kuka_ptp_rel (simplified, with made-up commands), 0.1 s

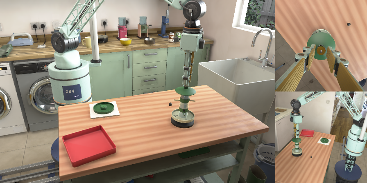R joints -39 43 77 0 61 171, 730 572 263, 0 0 -100, -75 67 0, 37. Torso joints 164. Camera 1646 1 703, -85 28 -44, 31 95 0

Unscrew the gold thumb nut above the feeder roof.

PTP_REL {A1 0.00, A2 -0.09, A3 0.14, A4 -0.01, A5 -0.11, A6 0.18}
